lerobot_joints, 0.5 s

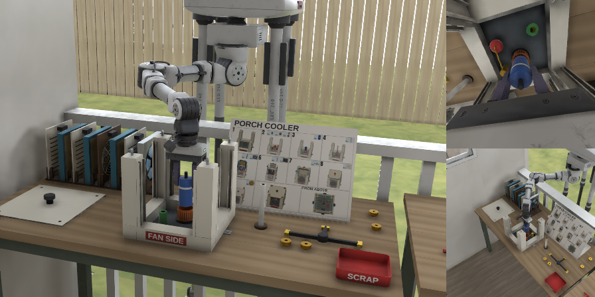R joints 40 91 -96 85 -88 84 45, 817 26 128, 0 0 -100, -1 -100 0, 41. Torso joints 664. Base. Camera 2147 493 658, -93 -25 -29, -27 96 3
{"j1.pos": 39.8, "j2.pos": 91.4, "j3.pos": -96.3, "j4.pos": 85.1, "j5.pos": -88.0, "j6.pos": 83.6, "j7.pos": 45.4, "grip.pos": 38, "t1.pos": 664.1, "forward.pos": 0.0, "left.pos": 0.0, "turn_left.pos": 0.0}

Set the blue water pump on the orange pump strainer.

{"j1.pos": 39.6, "j2.pos": 90.4, "j3.pos": -97.2, "j4.pos": 84.7, "j5.pos": -88.9, "j6.pos": 82.6, "j7.pos": 45.4, "grip.pos": 34, "t1.pos": 664.2, "forward.pos": 0.1, "left.pos": 0.0, "turn_left.pos": 0.0}
